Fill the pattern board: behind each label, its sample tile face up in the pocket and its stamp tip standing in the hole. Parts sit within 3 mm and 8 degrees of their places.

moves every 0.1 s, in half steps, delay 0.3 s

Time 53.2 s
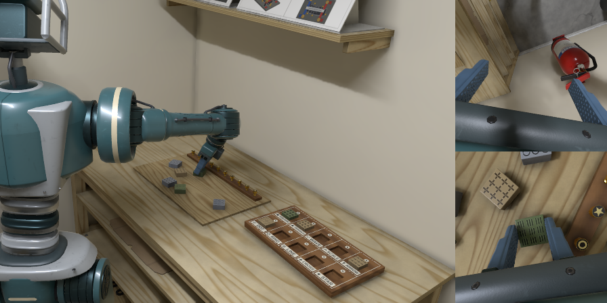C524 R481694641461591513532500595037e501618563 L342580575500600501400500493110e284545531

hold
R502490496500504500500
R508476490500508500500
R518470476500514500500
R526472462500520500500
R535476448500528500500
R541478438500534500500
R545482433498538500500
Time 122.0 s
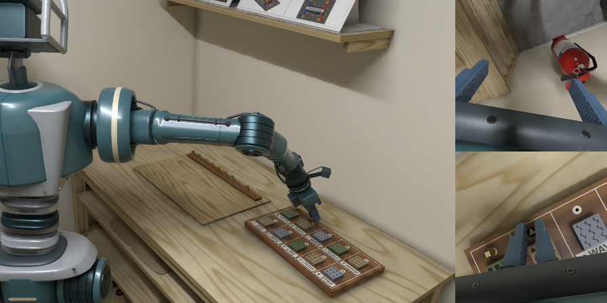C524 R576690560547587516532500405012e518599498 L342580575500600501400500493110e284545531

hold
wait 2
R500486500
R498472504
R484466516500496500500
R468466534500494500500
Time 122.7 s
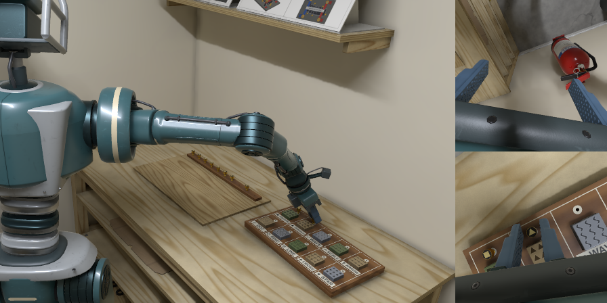C524 R576690560547587516532500405024e518599498 L342580575500600501400500493110e284545531

R449472553500490500500
R437480565500488500500
R427488575500486500500
R423492581500486500500
R421496581500486500500
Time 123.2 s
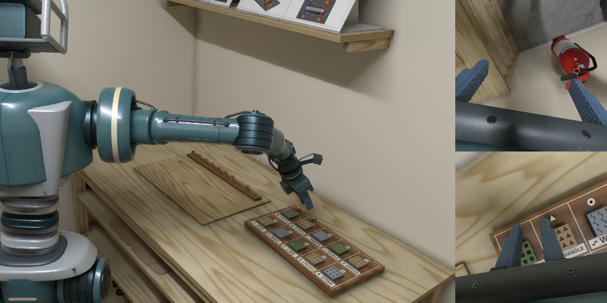C524 R568682568547587519537500407024e517598496 L342580575500600501400500493110e284545531

R421498579500486500500
R423502579500486500500
R423506579500486500500
R425508577500486500500
R431512573500488500500
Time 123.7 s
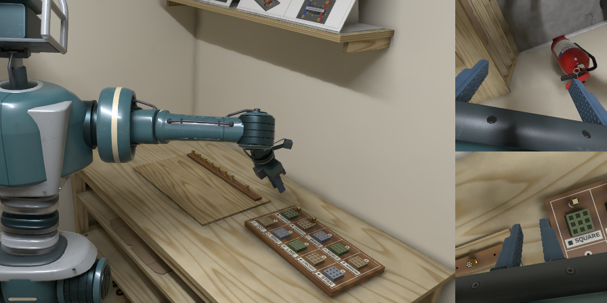C524 R547680589544586524548500412024e519600506 L342580575500600501400500493110e284545531

R441514561500490500500
R453516549500490500500
R468516534
R478516522500496502500
R490512508
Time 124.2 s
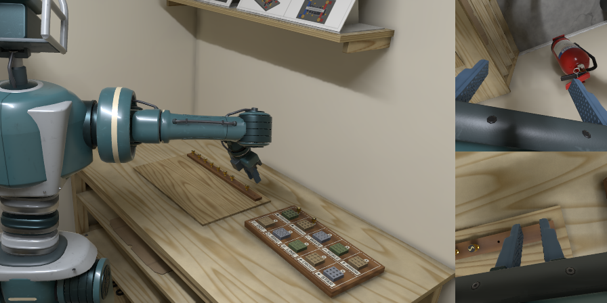C524 R530683607541587528557500418024e519605522 L342580576500600501400500493110e284545531

hold
hold
hold
R500510500
R500520500
R500524498
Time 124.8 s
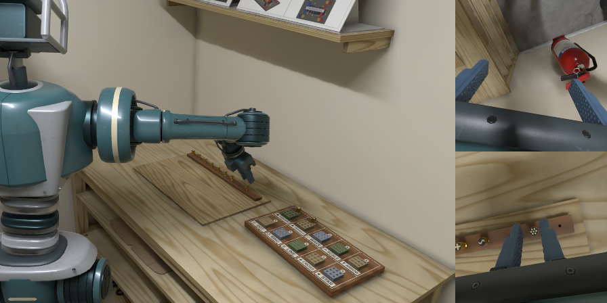C524 R526686611540587530559500420024e519608528 L342580575500600501400500493110e284545531

R500520500
R500514500
R500508500500500500483
R500504500
hold
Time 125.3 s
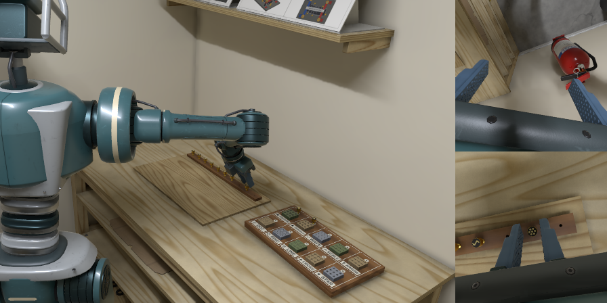C524 R526690611540587530559500420024e518608529 L342580575500600501400500493110e284545531

R500502500
hold
hold
hold
hold
R500488500
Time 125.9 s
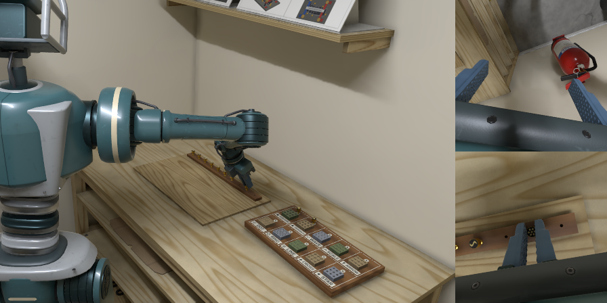C524 R526691611540587530559500420012e518609529 L342580575500600501400500493110e284545531

R502476498
R508464484
R514460466
R525466444500502500500
R533476424e505478422 Le498500500
R537484412500504500500
R539490406
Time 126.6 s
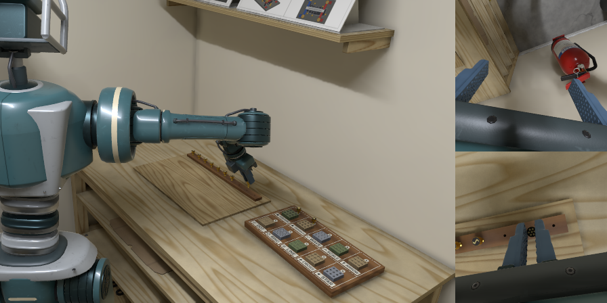C524 R527685608540587530559500420012e519606524 L342580576500600501400500493110e284545531

R541496402500504500500
R541502402
R539506408500502500500e481478424
R535510416498502500500e481484438
R529516430
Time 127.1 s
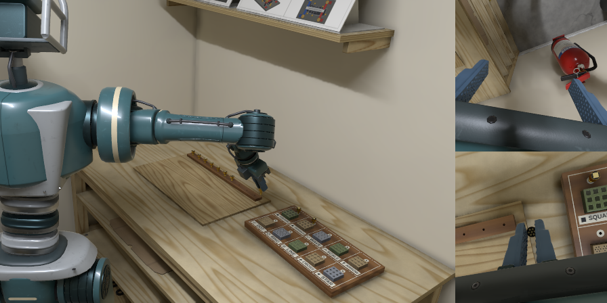C524 R537681585541587529557500418012e519600502 L342580575500600501400500493110e284545531

R525520444500502500500
R516522464500502500500
R508520480
R502514492
hold
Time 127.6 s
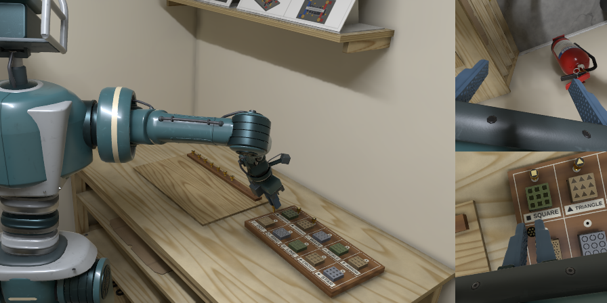C524 R546684565541587528556500417012e514595487 L342580575500600501400500493110e284545531

R500500500
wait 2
R500502500
R500504498
R500506498
R500506500
